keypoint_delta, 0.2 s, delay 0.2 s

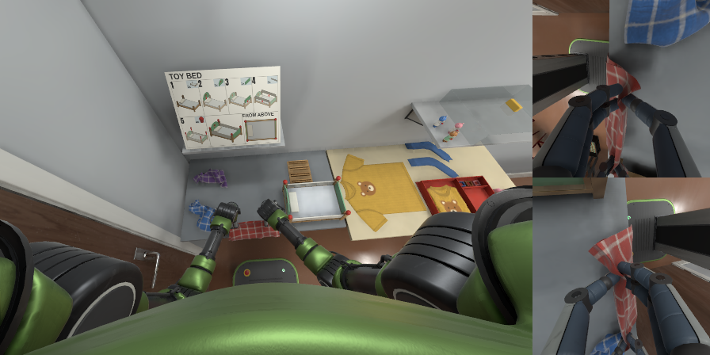R 9 985 265, 1 97 -24, 6 -24 -97, 0, tips 0 -8 146, 12 4 147, -12 4 148. L -161 986 256, 2 97 -23, -6 23 97, 0, tips 0 8 146, 12 -7 148, -12 -5 148. Base. Camera 1063, 0 88 47, 100 0 0

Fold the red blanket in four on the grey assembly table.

R498540546500498491500497491t500518491i500486493m500484492 L496540547500499494500494486t500480490i500516492m500515493 B500500500
